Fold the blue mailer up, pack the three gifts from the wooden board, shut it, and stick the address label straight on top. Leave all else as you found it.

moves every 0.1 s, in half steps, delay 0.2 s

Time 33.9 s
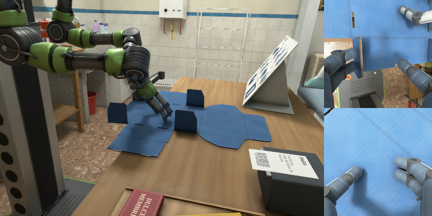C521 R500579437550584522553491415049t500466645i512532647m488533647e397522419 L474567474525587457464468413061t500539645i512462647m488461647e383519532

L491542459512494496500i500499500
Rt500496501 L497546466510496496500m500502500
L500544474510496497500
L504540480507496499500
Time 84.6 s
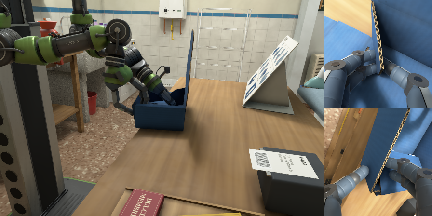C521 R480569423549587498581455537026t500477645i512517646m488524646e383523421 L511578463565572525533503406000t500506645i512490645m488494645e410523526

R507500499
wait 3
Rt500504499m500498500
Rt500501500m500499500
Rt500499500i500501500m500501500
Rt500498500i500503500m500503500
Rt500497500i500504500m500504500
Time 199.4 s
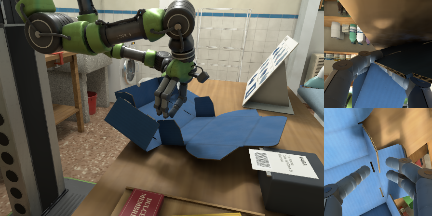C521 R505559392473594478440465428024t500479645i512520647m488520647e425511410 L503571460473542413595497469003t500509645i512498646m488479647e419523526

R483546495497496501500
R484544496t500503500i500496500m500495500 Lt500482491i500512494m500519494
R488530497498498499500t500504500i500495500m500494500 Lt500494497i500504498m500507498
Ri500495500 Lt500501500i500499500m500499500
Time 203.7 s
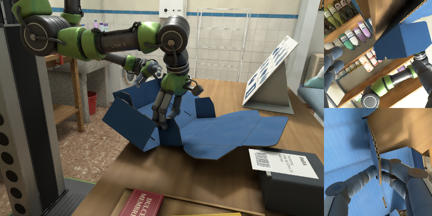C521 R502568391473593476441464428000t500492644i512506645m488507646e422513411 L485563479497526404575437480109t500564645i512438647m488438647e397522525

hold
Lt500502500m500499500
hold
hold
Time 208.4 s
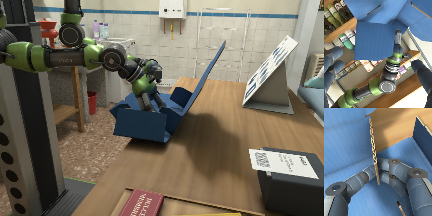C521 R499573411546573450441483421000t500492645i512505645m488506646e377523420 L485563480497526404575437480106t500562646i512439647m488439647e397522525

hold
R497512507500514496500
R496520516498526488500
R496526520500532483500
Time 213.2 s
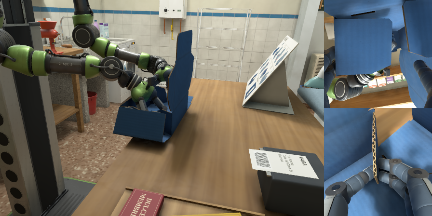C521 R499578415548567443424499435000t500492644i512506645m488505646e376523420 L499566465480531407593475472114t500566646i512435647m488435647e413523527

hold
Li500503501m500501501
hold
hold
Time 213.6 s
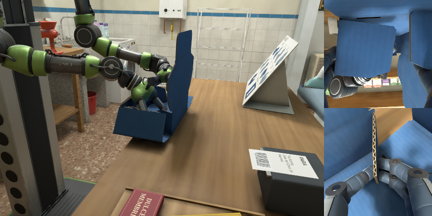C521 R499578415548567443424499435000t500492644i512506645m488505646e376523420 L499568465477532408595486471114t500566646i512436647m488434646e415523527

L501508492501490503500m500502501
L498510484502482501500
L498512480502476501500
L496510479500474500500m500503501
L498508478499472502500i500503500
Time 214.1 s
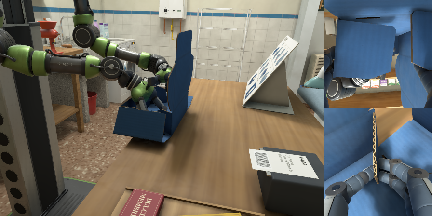C521 R499578415548567443424499435000t500492644i512506645m488505646e376523420 L499568464482533407596485476115t500566646i512435647m488434647e412523527

L498506478499474502500
L502504486499482502500m500504501
hold
L502500496
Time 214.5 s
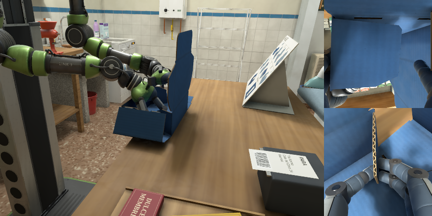C521 R499578415548567443424499435000t500492644i512506645m488505646e376523420 L499569461496533406598485491115t500566646i512435646m488434647e404523528

hold
Lm500504500
L503498497499498497500
L503486503495500491500m500504501
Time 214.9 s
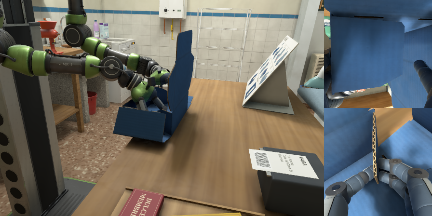C521 R499578415548567443424499435000t500492644i512506645m488505646e376523420 L499569460499533406599485494115t500566646i512435646m488434647e403523528

L502474512488504487500i500503502m500504501
L505468519483506493500m500504501
L508472523481504503500
L513478521482504512500i500504501
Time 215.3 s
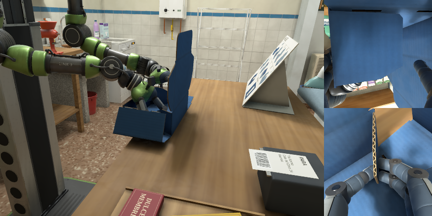C521 R499578415548567443424499435000t500492644i512506645m488505646e376523420 L499567461500529404598480494114t500566646i512435647m488435647e402523528

L512486518482502517500
L510492513488502513500
Lm500499500
Lm500497500
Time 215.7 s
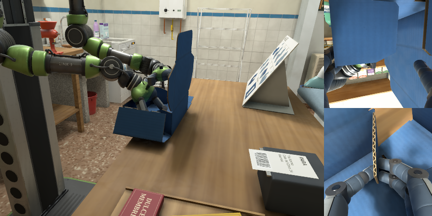C521 R499578415548567443424499435000t500492644i512506645m488505646e376523420 L500563465496519402599486494113t500566646i512434647m488438647e405523528

hold
hold
L509504506501500507500i500505500
L514508512501500513500
L517512511502500520500i500506500
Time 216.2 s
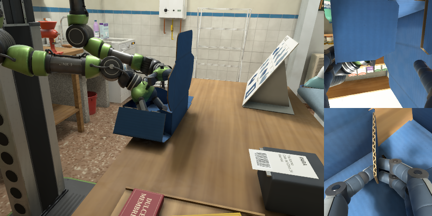C521 R499578415548567443424499435000t500492644i512506645m488505646e376523420 L500562465496517402599488493115t500566646i512434647m488435647e406523527

L513514505502500522500
L508512501502500516500i500506501
hold
hold
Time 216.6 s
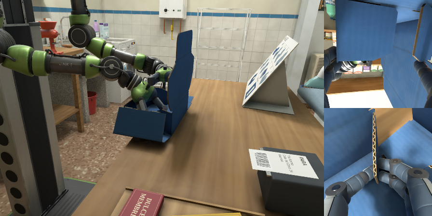C521 R499578415548567443424499435000t500492644i512506645m488505646e376523420 L502564467493517402600499493114t500566646i512435646m488435647e408523527

Lt500501500i500506502
hold
L501506498
L497506492500502504500
L491506485
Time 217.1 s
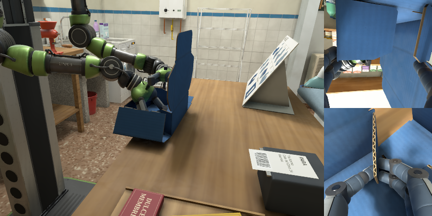C521 R499578415548567443424499435000t500492644i512506645m488505646e376523420 L502564467494517402600500493114t500566646i512435646m488435647e409523527

L489508478t500501499
L489508474501502503500
L492506473
L494506472501502503500
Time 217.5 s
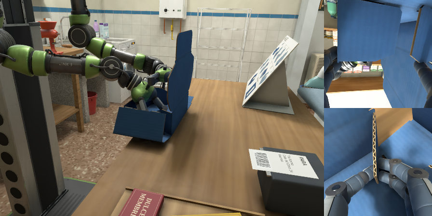C521 R499578415548567443424499435000t500492644i512506645m488505646e376523420 L501564466493517402600500493114t500566646i512436647m488435647e408523527

L496506472i500503502
L500506474501502503500i500503501
L501506481501502503500
hold
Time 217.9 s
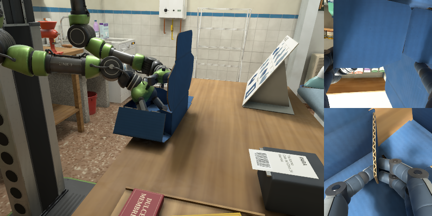C521 R499578415548567443424499435000t500492644i512506645m488505646e376523420 L500564461492517402600500491115t500567645i512436647m488435647e408523527

Lt500499501
hold
hold
hold
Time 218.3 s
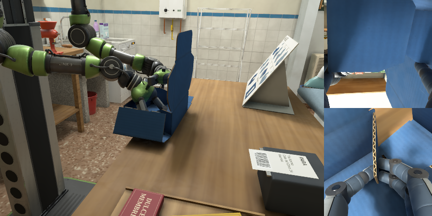C521 R499578415548567443424499435000t500492644i512506645m488505646e376523420 L500564459491517402600500490115t500567645i512434647m488435647e408523527

L502508496t500499500
R493526497
R494512498501500503500 Lt500499500
R496498498500500500500t500517491i500487495m500486494 L502508496i500506501
R498494499t500506497i500496498m500495498
Rt500499500i500501500m500501500
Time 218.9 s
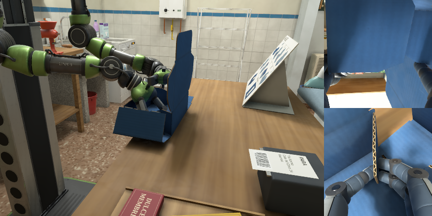C521 R499578415548567443424499435000t500492644i512506645m488505646e376523420 L500564459491517402600500490115t500566645i512434647m488435647e409523527

Rt500498500i500502500m500502499 L498508499
Rt500497500i500503500m500502499
Rt500496500i500504500m500503500
Rt500492500i500508500m500509500
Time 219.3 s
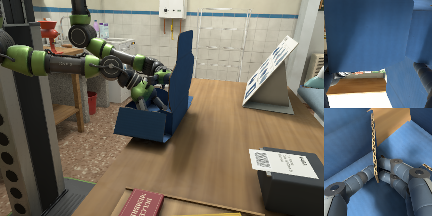C521 R499578415548567443424499435002t500489645i512508646m488508646e375523419 L500564459491517402600499490114t500566646i512435646m488435647e409523527

hold
Ri500506501
Lt500501500
Rt500499501 Li500505502
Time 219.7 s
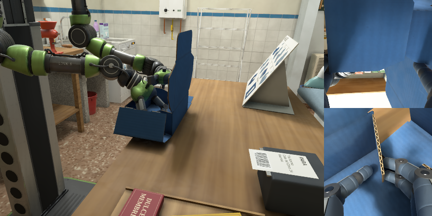C521 R499577415548567443424499435017t500482645i512515646m488516646e375523419 L500564459491517402600499490113t500565646i512435646m488435647e409523527

Rm500501500
hold
hold
Lt500502500i500505501
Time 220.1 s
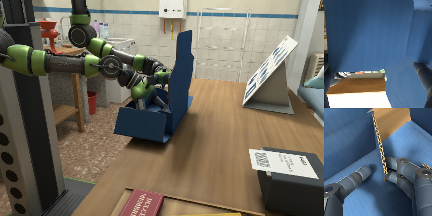C521 R499577415548567443424499435020t500481646i512518647m488518646e375523419 L500564459491517402600499490113t500565646i512435647m488435647e409523527

hold
hold
R501502498
L498508499t500498500i500502500m500501500
Lt500494501i500504501m500504501
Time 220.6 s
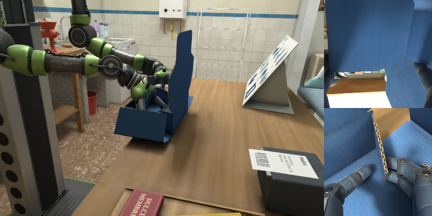C521 R499577415548567443424499435020t500480646i512518647m488518646e376523419 L500564459491517402600499490114t500566646i512435647m488435647e409523527

Lt500493501i500505501m500505501
Lt500495501
Lt500498500i500505501m500501500
Lt500501500i500504501
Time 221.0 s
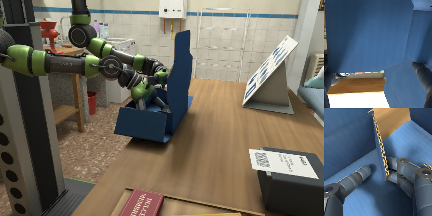C521 R499578415548567443424499435020t500480646i512518647m488518646e376523419 L500564459491517402600500491110t500563646i512434647m488438648e409523527

R497484501 Li500503501m500498500
R497456501 Lt500501500i500503500m500498499
R494424500 Lt500501500m500498499
R491398496 Li500503500
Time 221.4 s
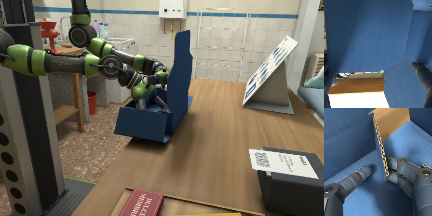C521 R499576415548567443424499435020t500480646i512518647m488518646e376523419 L500564459491517402600500491110t500563646i512434647m488438648e409523527

R480386492499492502500t500492500i500509500m500508500 Lt500501500
R467386486500478506500t500484500i500517500m500517500 Li500503501m500499500
R454406479500458511500t500479499i500522500m500521500 Lt500501499
R449432477499438513500m500516500
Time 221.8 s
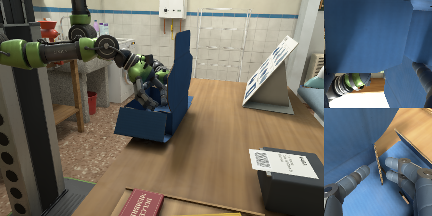C521 R496559414549567444426499433028t500476646i512522647m488522646e372523419 L500564459491517402600500491112t500564646i512433646m488437647e409523527

R447454476498426510500
R441468474494416504500t500497500 Lt500501500
R437478470491408496500
R427484466484402487500
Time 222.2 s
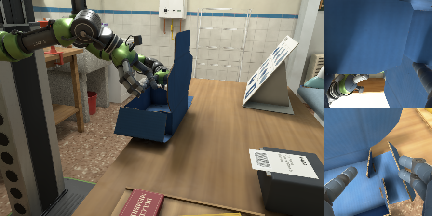C521 R487547410561571464455493411065t500458645i512540647m488540646e362521421 L500564459491517402600500490113t500564645i512432646m488436647e409523527

R424488463479400476500 Lt500501500
R420496457469406464500
R424506447462416450500
R428520443453430440500
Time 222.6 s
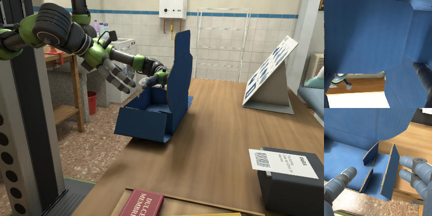C521 R475544405578562499511484402066t500458645i512541647m488541646e360520431 L500564459491517402600500490114t500565646i512432646m488436647e409523527

R436532439445442432500
R442544440441448428500
R446550441439450428500
R455560447446448426500
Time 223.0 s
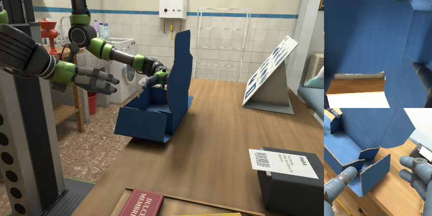C521 R463546396592532522537447423066t500458645i512541647m488541646e366520439 L500564459491517402600500490114t500565646i512432646m488436647e409523527

R468572450456446422500
R485584462462452418500
R503590477467468411500
R516602493477484430500
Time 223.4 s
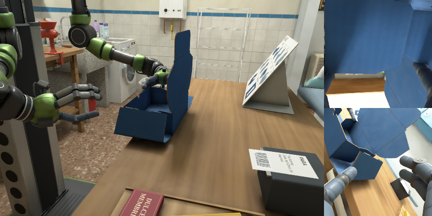C521 R456556387588498547521413455066t500458645i512541647m488541646e375522433 L500564459491517402600500490114t500565646i512432646m488436647e409523527

R524616504486494460500
R520598508
R512558507
hold
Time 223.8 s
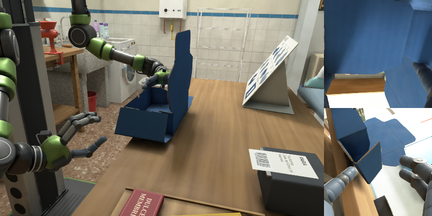C521 R458573385576471558489406468066t500458645i512541647m488541646e384523413 L500564459491517402600500491114t500565646i512432646m488436647e409523527

hold
hold
hold
hold
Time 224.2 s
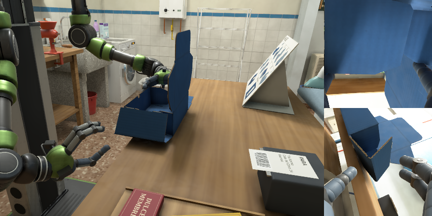C521 R459578386576472558490406468066t500458645i512541647m488541646e386522408 L500564459491517402600500491114t500565646i512432646m488436647e409523527

L501506498500496504500
L502504494500494504500
L502504494500494504500
hold
hold
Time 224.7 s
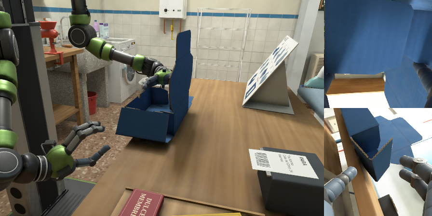C521 R459578386577473558490406469066t500458645i512541647m488541646e386522409 L501564459492517402600500492114t500565646i512432646m488436647e408523527

hold
L497506501
L497508501t500499500i500505501m500501500
Lt500492501i500510502m500506501
Lt500485502i500515503m500511502
Lt500481502i500518503m500513502
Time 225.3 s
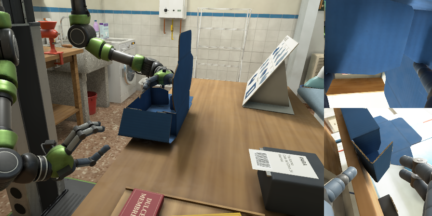C521 R459578386577473558490406469066t500458645i512541647m488541646e386522409 L501564458494517402600500494114t500565646i512432646m488436647e408523527

Lt500488502i500514503m500508501
Lt500494500i500512501m500504499
Lt500500499
Lt500515498i500491498m500489498
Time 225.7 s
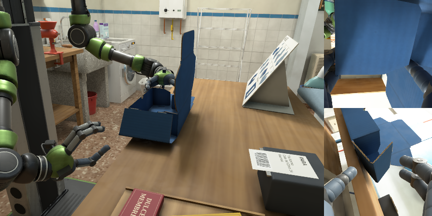C521 R459578386577473558490406469066t500458645i512541647m488541646e386522409 L501565458493517402600501493086t500549648i512443648m488448649e408523527

Lt500517498i500488498
Lt500514498
Lt500504499i500497499
hold
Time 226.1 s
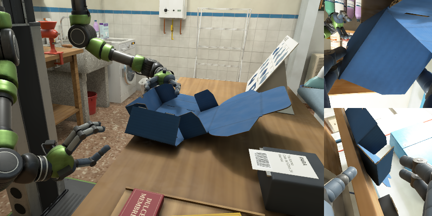C521 R459578386577473558490406469066t500458645i512541647m488541646e386522409 L501565458493517402600502494101t500559646i512441647m488442647e408523527

Lt500498500i500501500
hold
L497498503
L497496503
hold
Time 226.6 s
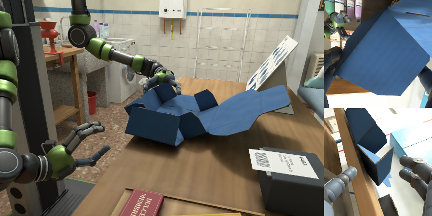C521 R459578386577473558490406469066t500458645i512541647m488541646e386522409 L501565458493517402600502494107t500563645i512438646m488439647e408523527

hold
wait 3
R497498503
hold
hold
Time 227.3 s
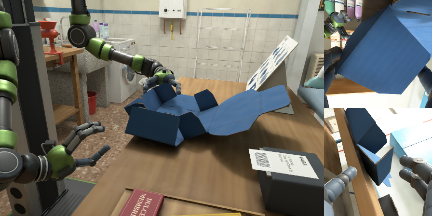C521 R459578386577473558490406469066t500458645i512541647m488541646e386522409 L501565458493517402600502494107t500562645i512438646m488439647e407523527

hold
L496466526
L499434549502500496500t500495500i500505500m500504500
L515422558506508485500t500488500i500513500m500512500
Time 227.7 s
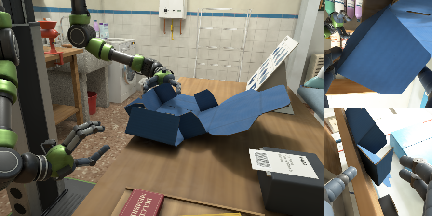C521 R459578386577473558490406469066t500458645i512541647m488541646e386522409 L501565458493517402600502494107t500562645i512438646m488439647e407523527

L536430549513516473500t500488500i500513500m500512500
L548444535524514456500t500488500i500513500m500512500
L548456524533508440500t500488500i500513500m500512500
L546466514538510429500t500488500i500513500m500512500
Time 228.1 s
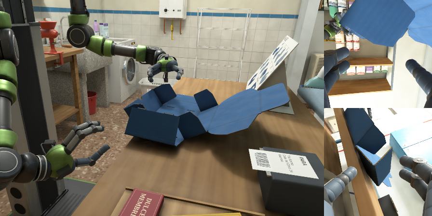C521 R459578386577473558490406469066t500458645i512541647m488541646e386522409 L504553467490523403599492488085t500551645i512450646m488449647e407523527

L545472506541518426500t500488500i500512500m500512500
L548478498542526429500t500488500i500512500m500512500
R497498501 L552482493543530431500t500488500i500512500m500512500
L555490488546534435500t500488500i500512500m500512500
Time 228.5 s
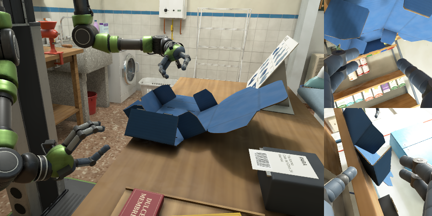C521 R459578386577473558490406469066t500458645i512541647m488541646e386522409 L513548470498548412586456474056t500537646i512465646m488463647e412523527

L554492483547538437500t500489500i500511500m500512500
L552494483548544442500t500494498i500504499m500505499
L552494483549546444500t500497500i500502500m500503500
L551496482549550449500t500495499i500503499m500504499
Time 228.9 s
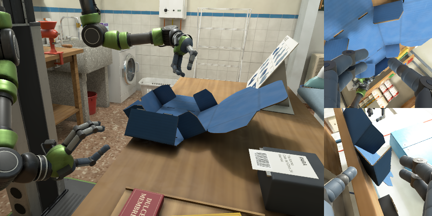C521 R459578386577473558490406469066t500458645i512541647m488541646e386522409 L523546468505570429555438443028t500523646i512478646m488477647e423522526

L551496480550552451500t500488496i500510497m500510497
L548500477552554457500t500499500i500501500m500501500
L546504471553556461500t500495498i500504499m500505499
L538510466553558465500t500506503i500497502m500497502
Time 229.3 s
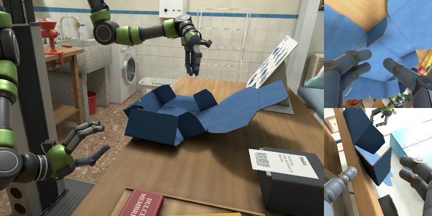C521 R459578386577473558490406469066t500458645i512541647m488541646e386522409 L533547465511586450514449415014t500514643i512484644m488484645e438519523

L530518458553558470500
L520530446547548476500t500505502
L513536441535538484500
L506528455521522491500
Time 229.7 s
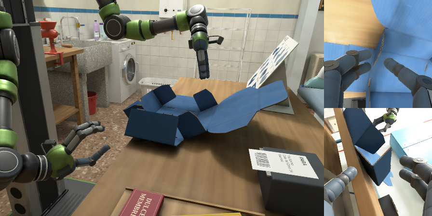C521 R459578386577473558490406469066t500458645i512541647m488541646e386522409 L540550458517595475473480406020t500519645i512482646m488482646e451512515

hold
hold
hold
hold
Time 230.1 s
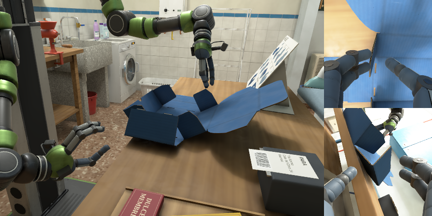C521 R459578386577473558490406469066t500458645i512541647m488541646e386522409 L541554451520597485460494408021t500520645i512482646m488481647e457508508

R499498502
L499500502
hold
hold
hold
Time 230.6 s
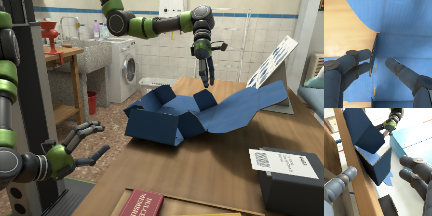C521 R459578386577473558490406469066t500458645i512541647m488541646e386522409 L541554451520597485461494408021t500520645i512482646m488481647e457508508

L481514525490506503500
L466532540483512504500
L468552537485512505500
L481562514490506503500
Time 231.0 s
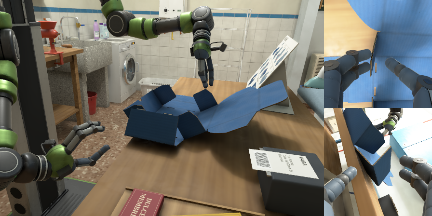C521 R459578386577473558490406469066t500458645i512541647m488541646e386522409 L540556453519596482459491409022t500520645i512482646m488481647e456508509

L493570497
L497570490
L499548493
hold
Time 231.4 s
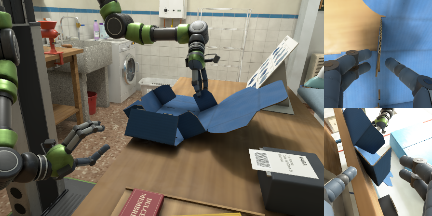C521 R459578386577473558490406469066t500458645i512541647m488541646e386522409 L537567456516596476456485412022t500520645i512482646m488481647e453511512

L497504501
Lt500496500i500504500m500504500
Lt500495500m500505500
Lt500495500i500505500m500505500
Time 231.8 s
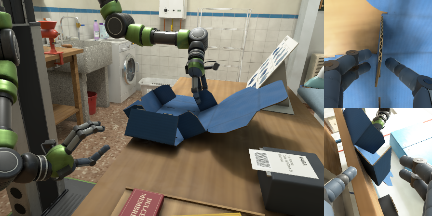C521 R459578386577473558490406469066t500458645i512541647m488541646e386522409 L537572455517596476456485412021t500520645i512482646m488481647e454510512

Lt500495500i500505500m500505500
Lt500495500i500505500m500505500
Lt500495500i500505500m500505500
Lt500495500i500505500m500506500
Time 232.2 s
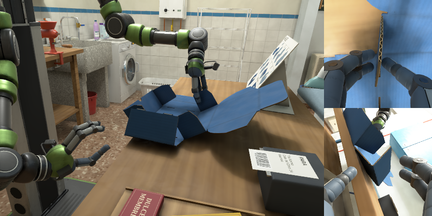C521 R459578386577473558490406469066t500458645i512541647m488541646e386522409 L537572455517596476456485412009t500514645i512487646m488487647e454510512

Lt500495500i500505500m500506500
Lt500497500i500505500
Lt500495497i500504498m500505497
Lt500485492i500510495m500511494
